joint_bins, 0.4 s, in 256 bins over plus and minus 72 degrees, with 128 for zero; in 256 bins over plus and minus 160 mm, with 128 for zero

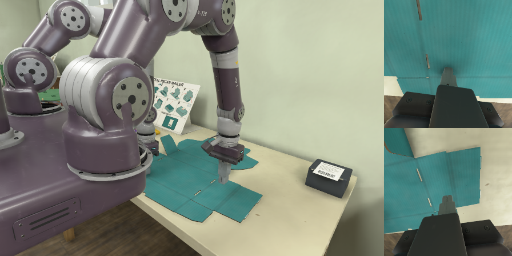R joints -4 33 41 83 0 22 -1, 448 -161 71, 1 0 -100, 9 -100 0, 0. L joints -13 39 39 100 -3 2 10, 359 122 15, 0 0 -100, -10 -100 0, 0. Torso joints 741. Base. Camera -113 -510 451, 71 63 -32, 67 -74 5

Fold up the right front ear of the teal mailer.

139 114 145 152 130 101 114 14 128 128 128 128 128 128 128 0 128 128 128 128
